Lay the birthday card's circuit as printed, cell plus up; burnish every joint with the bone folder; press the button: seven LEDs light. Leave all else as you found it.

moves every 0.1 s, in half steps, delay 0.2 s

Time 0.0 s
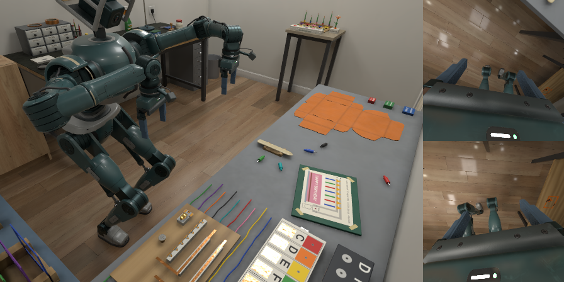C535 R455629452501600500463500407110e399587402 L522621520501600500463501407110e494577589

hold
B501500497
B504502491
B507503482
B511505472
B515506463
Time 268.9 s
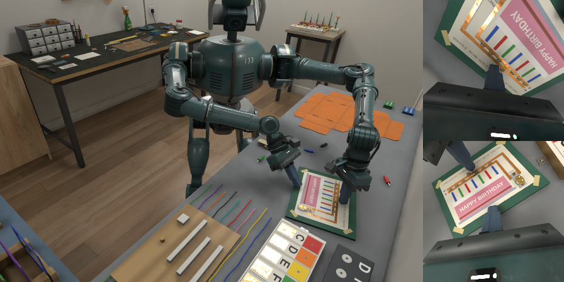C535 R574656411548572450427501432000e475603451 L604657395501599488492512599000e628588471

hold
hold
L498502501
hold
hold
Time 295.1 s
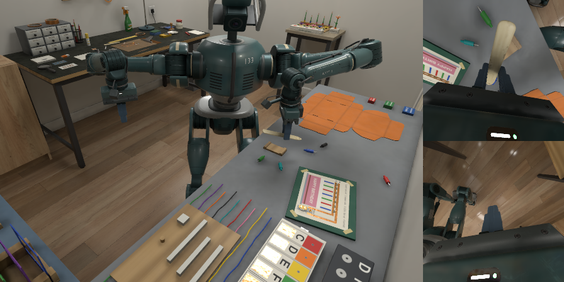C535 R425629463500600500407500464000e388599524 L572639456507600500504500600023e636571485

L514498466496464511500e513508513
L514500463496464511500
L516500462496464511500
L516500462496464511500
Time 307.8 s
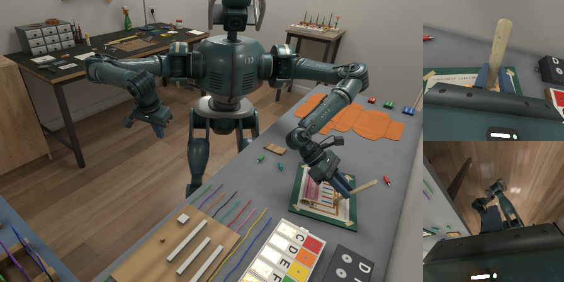C535 R462629439515595528413500549000e405589481 L605645392567552447439499421023e620586466

R555500466509536492500e524496476
R553502467508536491500e524496476
R552500466507536489500
R553500467508534488500
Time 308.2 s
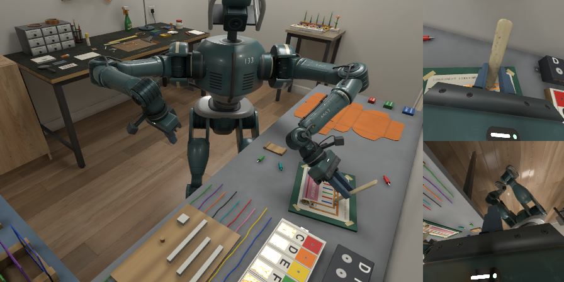C535 R474629432528591529429500570000e411589475 L605645392567552447439499421023e620586466

R553500467507534489500
R555500466507536489500
R553500467506536488500
R553500467506536488500
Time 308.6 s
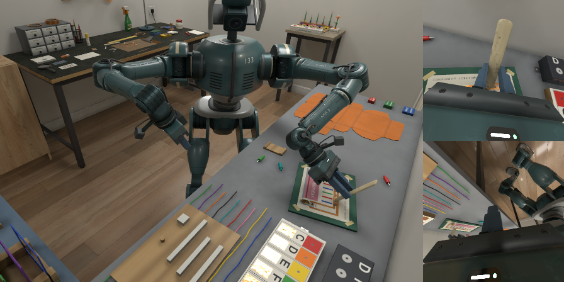C535 R485629425542587525449500586000e415589470 L605645392567552447439499421023e620585466

R552500466503536488500
R554500465503536488500
R555500466503536488500
R555500466502536486500e511500491
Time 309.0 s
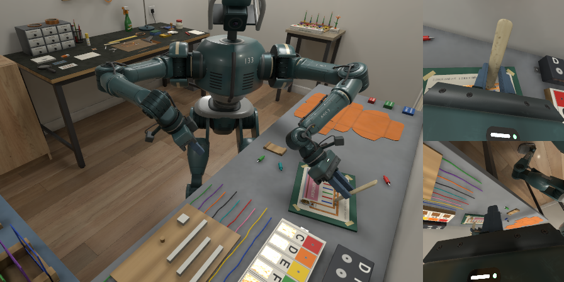C535 R496629417556582515474500596000e418591468 L605645392567552447439499421023e620585466

R558504467500536487500e511496494
R564506464500536487500 Le497496500
R574510461498534488500
R584514458497534487500
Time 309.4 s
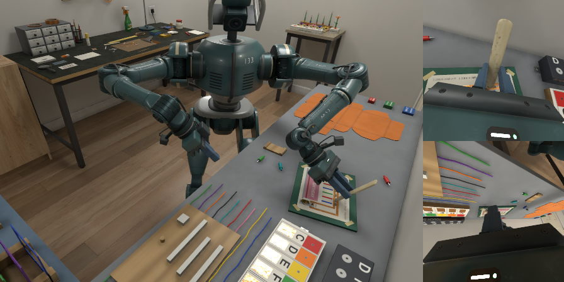C535 R508629410565576500500500600000e421591466 L605645392567552447439499421023e620586466

R591522460497528490500
R594530463498522491500
R597536468499514496500
R597542471499506498500
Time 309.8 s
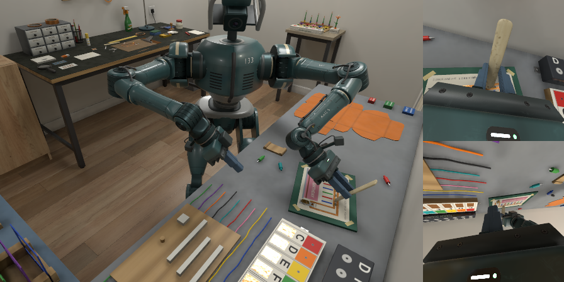C535 R527633401570570484522500598000e429592460 L605645392567552447439499421023e619585465

R598542472
R594544473
R591540476
R585538478
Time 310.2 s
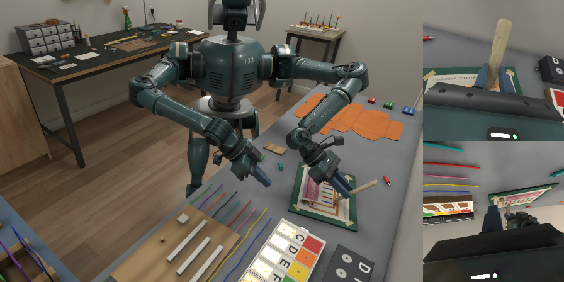C535 R547641395570569481526500597000e447596453 L605645392567552447439499421023e619585465

R567534482
R548532487
R527530492
R512530496
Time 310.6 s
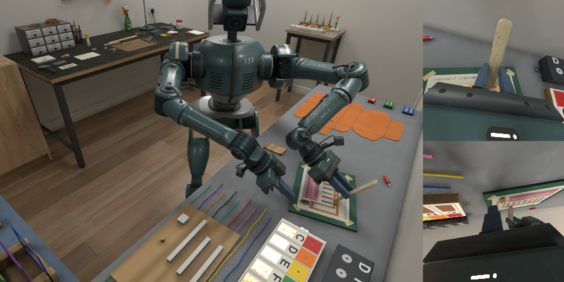C535 R563649391570569481526500597000e467602451 L605645392567552447439499421023e619585465

R502524496
R500520500
R501514502
R503512500
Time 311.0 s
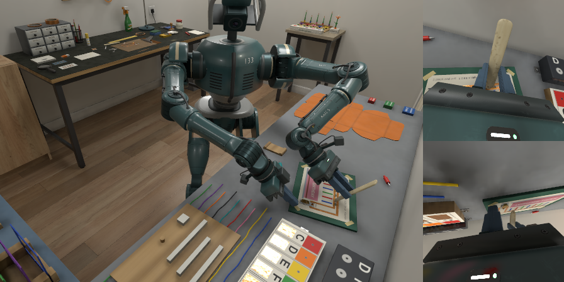C535 R566654390570569481526500597000e472607451 L605645392567552447439499421023e619585465

R502512499
R502514499
R500516500
hold
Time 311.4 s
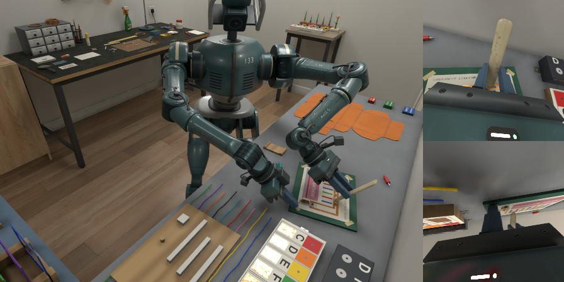C535 R566656390570568481526500596000e473608451 L605645392567552447439499421023e619585465

hold
L505506509504498499500
L508506517503494500500
L509506518
L508506517
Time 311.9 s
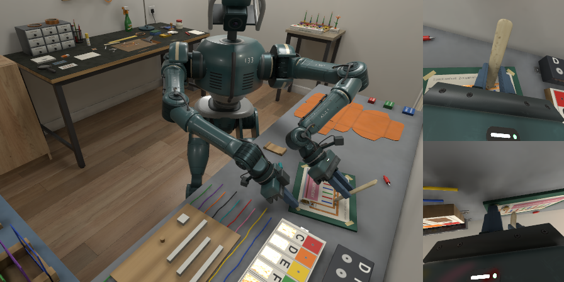C535 R566656390571568480526500596000e473608451 L605645393567552448439499421023e620585466

L508506517
L509506518
L509506518
L509506518
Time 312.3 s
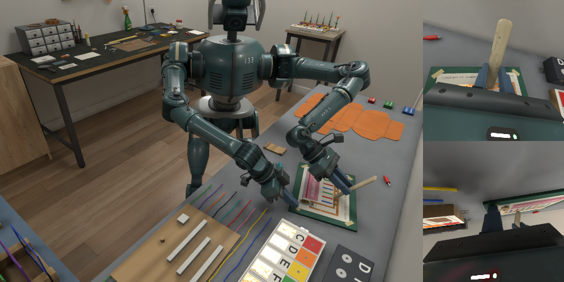C535 R566656390571568480526500596000e473608451 L607645397568552449441499420023e622585467

L509506518
L511506517
L511506517
L509506518
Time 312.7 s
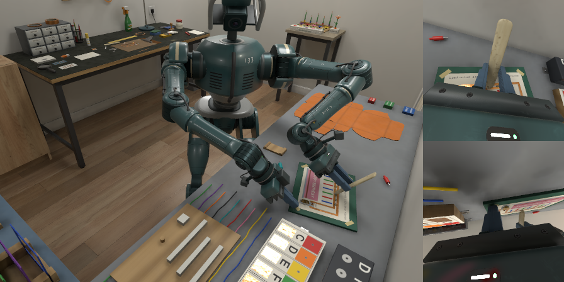C535 R566656390571568480526500596000e473608451 L608645400568552449441499420023e625585469

L509506518
L508506517e505492506
L506506511e504492505
hold
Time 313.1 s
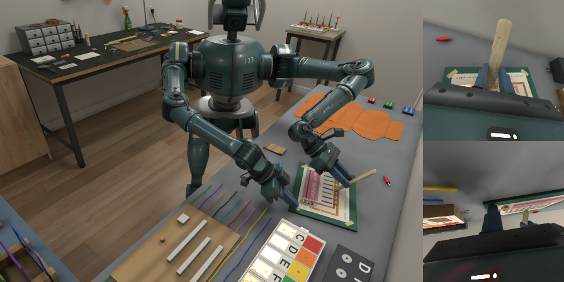C535 R566656390571568480526500596000e473608451 L610645404568552449441499420023e627584471

hold
hold
hold
L503504507503498497500
L507504515
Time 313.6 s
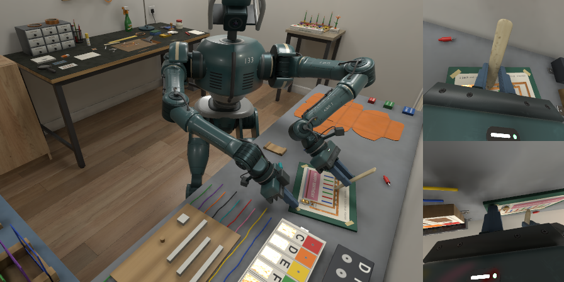C535 R566656390571568480526500596000e473608451 L611645405568552449441499420023e628583472

L507504518
L507504518
L509504518
L509504518
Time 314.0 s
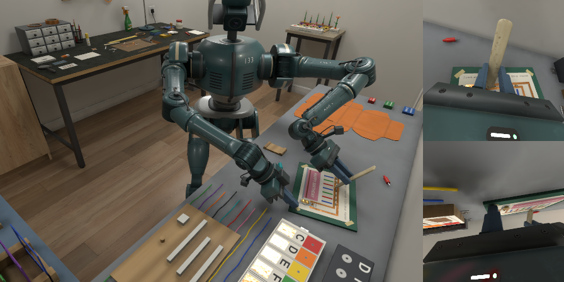C535 R566656390571568480526500596000e473608451 L611645408569552450441500419023e629583472

L510504515
L508504517
L508504517
L508504517
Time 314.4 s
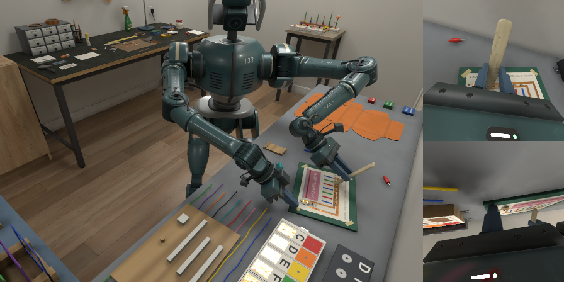C535 R566656390571568480526500596000e473608451 L613645412569552450441500419023e631583475

L508504517
L509504518
L509504518
L508504517
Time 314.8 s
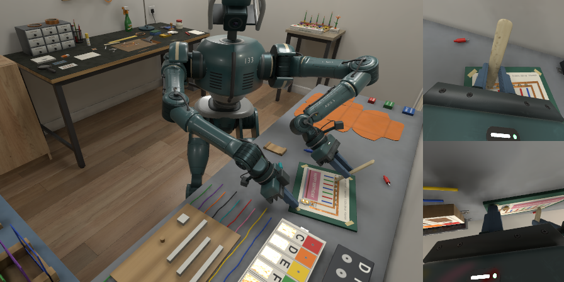C535 R566656390571568480526500596000e473608451 L614645415569552450441500419023e634584477

L508504517e503494507
L508504517e503494507
Le504500505
hold
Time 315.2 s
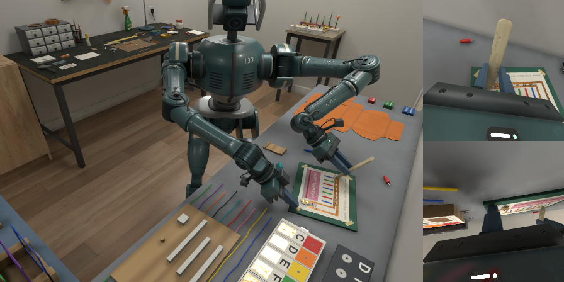C535 R566656390571568480526500596000e473608451 L616645419569552450441500419023e636583479

hold
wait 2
L499504493500498500500
L494504487
L492504481
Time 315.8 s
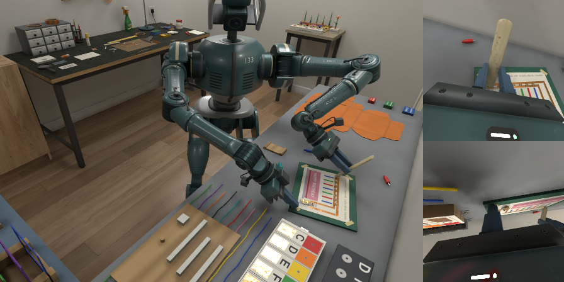C535 R566656390571568480526500596000e473608451 L616645420569552450441500419023e637583480

L492504481
L494504479
L494504479
L494504479
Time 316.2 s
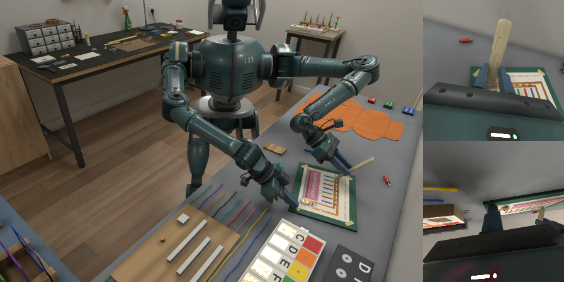C535 R566656390571568480526500596000e473608451 L615645417570552451442500418023e634583478

L494504479
L494504479
L494504479
L491504479
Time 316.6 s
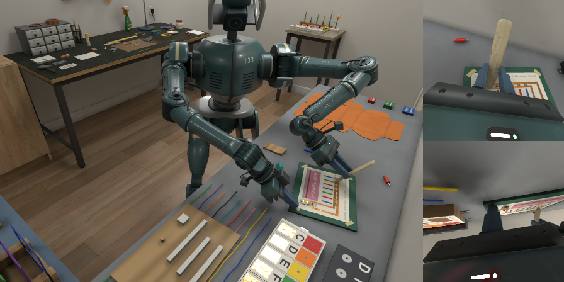C535 R566656390571568480526500596000e473608451 L614645414570552451442500418023e632584476

L492504481
L492504481
L494506479e487496490
L494506479
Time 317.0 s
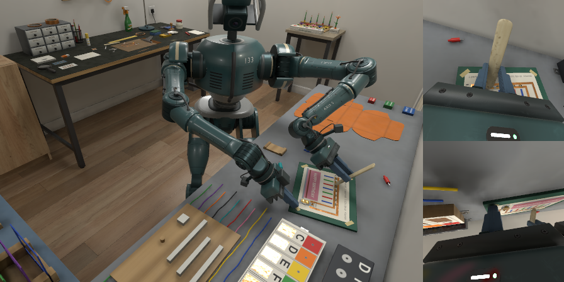C535 R566656390571568480526500596000e473608451 L612645410570552451442500418023e630584473

L494504479
L492504481
L492504481
L494504479
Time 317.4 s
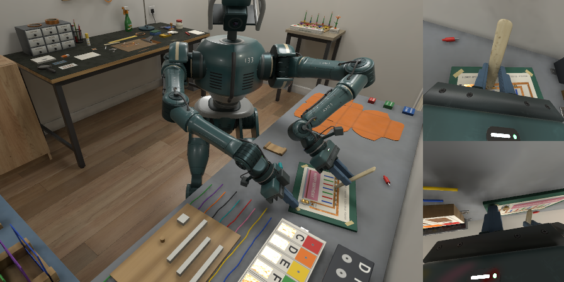C535 R566656390571568480526500596000e473608451 L611645406570552451442500418023e627584471

L494504479
L492504481
L492504481
L491504479
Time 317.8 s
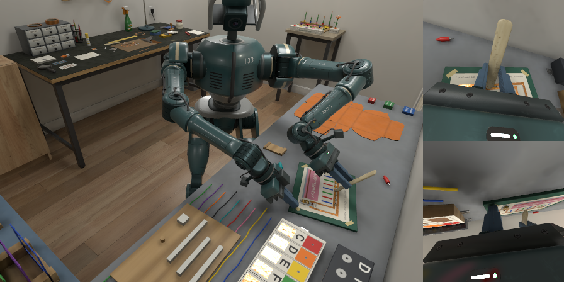C535 R566656390571568480526500596000e473608451 L609645403570552451442500418023e625584469

L492506481
L492506481
L492506481
L492504481
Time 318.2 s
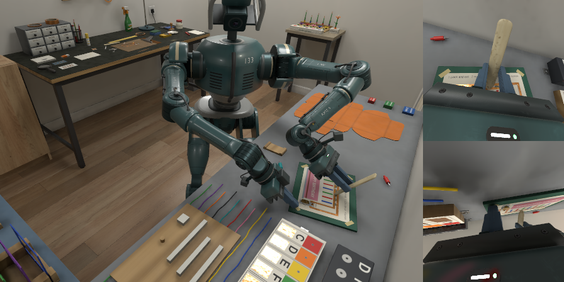C535 R566656390571568480526500596000e473608451 L608645399570552451442500418023e622585467

L494504479e485498491
L492504478e485500491
L491504479e485502491
L492504481e485502491
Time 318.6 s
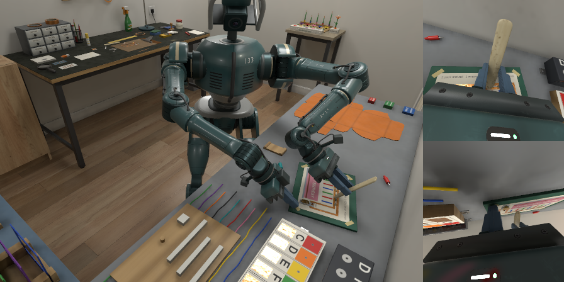C535 R566656390571568480526500596000e473608451 L606645395570552451442500418023e620585466

L492504481
L492504481
L492504481
L492504481
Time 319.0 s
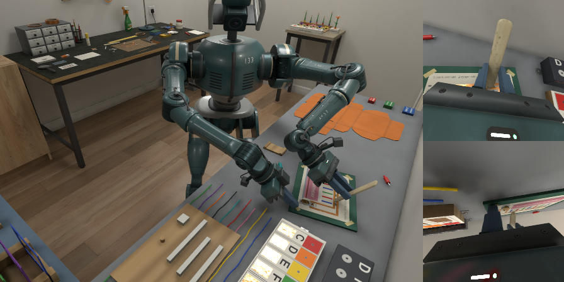C535 R566656390571568480526500596000e473608451 L605645392570552451442501418023e616586464

L495504481
L502500483
L506498488
L504496492
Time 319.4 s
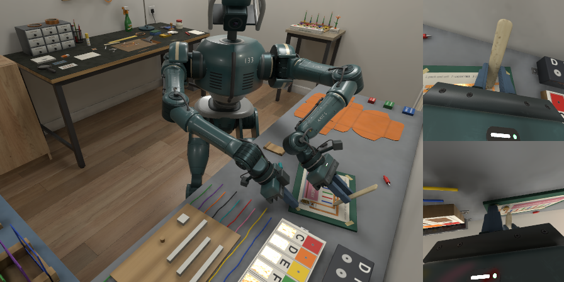C535 R566656390571568480526500596000e473608451 L603645388570552451442500418023e614587462

L502498496
hold
hold
hold
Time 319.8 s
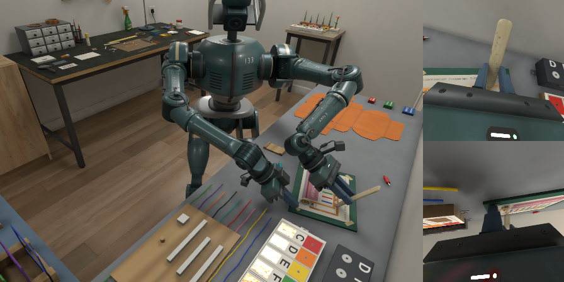C535 R566656390571568480526500596000e473608451 L604645386570552451442500418023e614587462

hold
L502502499
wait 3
L504506499499500498500
L507510499497500497500
L508508507497500497500
L508506514
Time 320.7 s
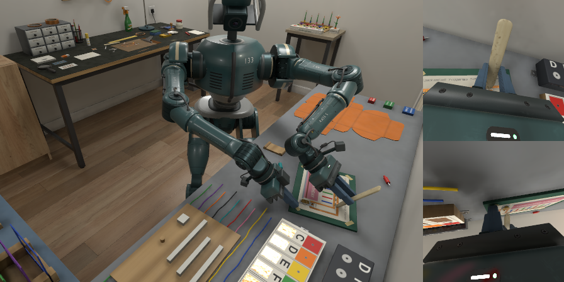C535 R566656390571568480526500596000e473608451 L604645386570551450442500418023e614587462

L511506517
L509506518
L508508517
L508506517
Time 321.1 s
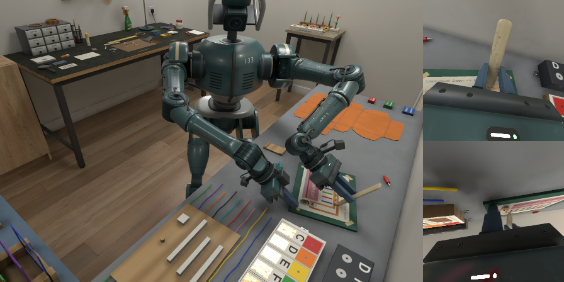C535 R566656390571568480526500596000e473608451 L606645389571550450442500419023e616587463

L509506518e512492508
L509506518e512494508
L509506518e512494508
L509506518
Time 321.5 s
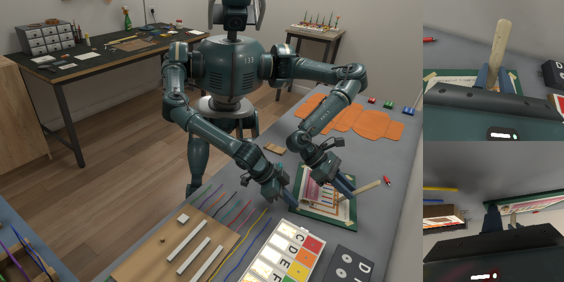C535 R566656390571568480526500596000e473608451 L607645393571550449442499419023e619586465

L508506517
L508506517
L509506518
L509506518
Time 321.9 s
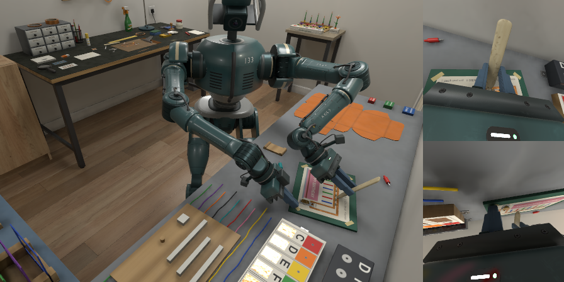C535 R566656390571568480526500596000e473608451 L609645396570550449442499419023e621585466

L509506518
L509506518
L509506518
L509506518
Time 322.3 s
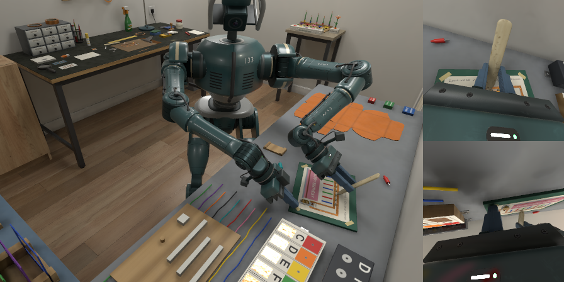C535 R566656390571568480526500596000e473608451 L610645400571550449442499419023e624585468

L509506518
L511506517
L509506518
L508506517
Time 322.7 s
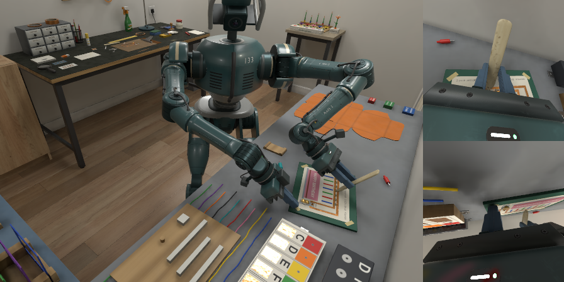C535 R566656390571568480526500596000e473608451 L612645404570550449442499419023e627585470

L508506517e506492508
L509506518e506494508
L509506518
L509506518
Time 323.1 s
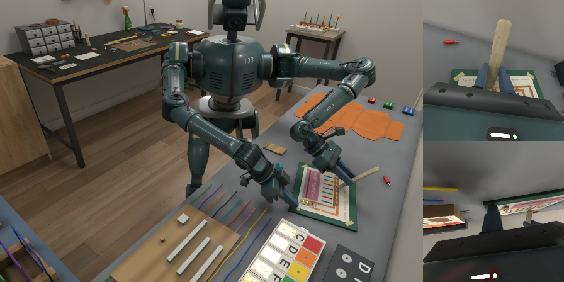C535 R566656390571568480526500596000e473608451 L613645407570550449442499419023e629584472

L508506517
L509504518
L509506518
L509504518
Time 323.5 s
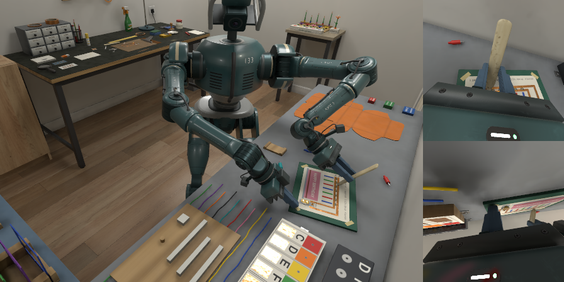C535 R566656390571568480526500596000e473608451 L615645411570550449442499419023e631584474

L508506519
L508506519
L508506517
L508506517
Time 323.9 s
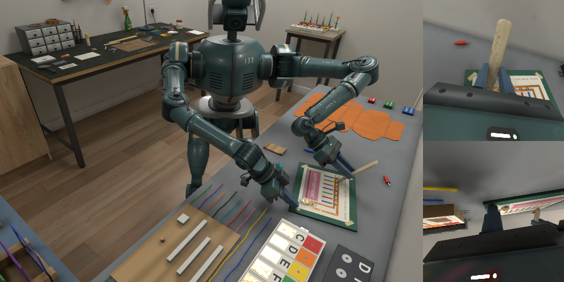C535 R566656390571568480526500596000e473608451 L616645415570550449442499419023e634584477

L509506518
L509504518
L506506511
hold
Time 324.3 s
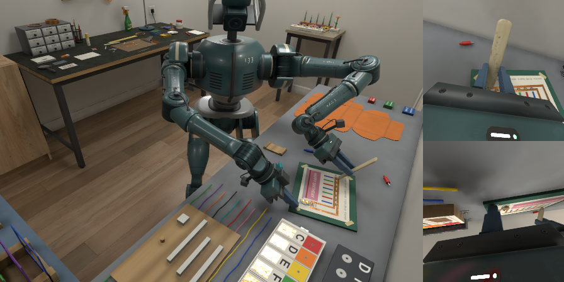C535 R566656390571568480526500596000e473608451 L618645418570550449442499418023e636584479

hold
L498504494500500497500
L496504485498500494500e483496483
L494504479
L492506481
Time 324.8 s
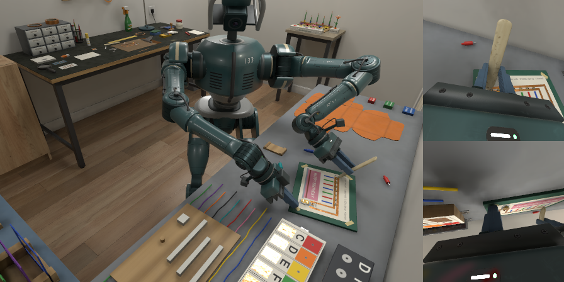C535 R566656390571568480526500596000e473608451 L618645419571549450442500418023e636584480

L493506482
L492506481
L494506479
L494506479
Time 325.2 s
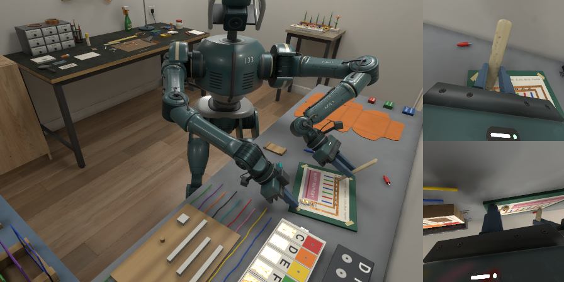C535 R566656390571568480526500596000e473608451 L617645415572547449442500418023e633584477

L494506479
L492506481
L493506482
L492506481
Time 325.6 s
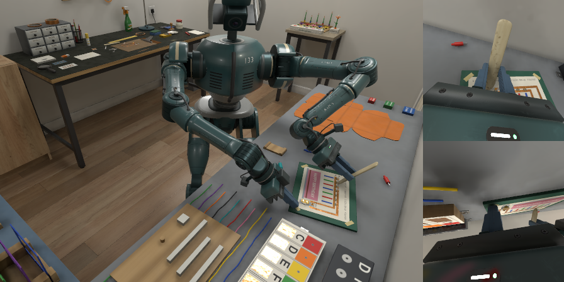C535 R566656390571568480526500596000e473608451 L615645412572547449442500418023e631584474

L494506479
L494506479
L492506481e487498490
L492506481e483496488
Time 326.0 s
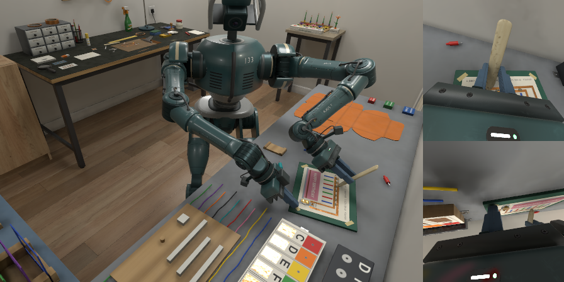C535 R566656390571568480526500596000e473608451 L614645408572547449442500418023e629584472

L492506481
L494506479
L494506479
L494506479
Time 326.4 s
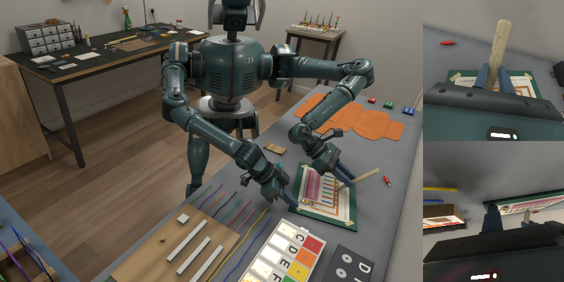C535 R566656390571568480526500596000e473608451 L612645404572547449442500418023e626584470

L492506481
L492506481
L493506482
L492506481
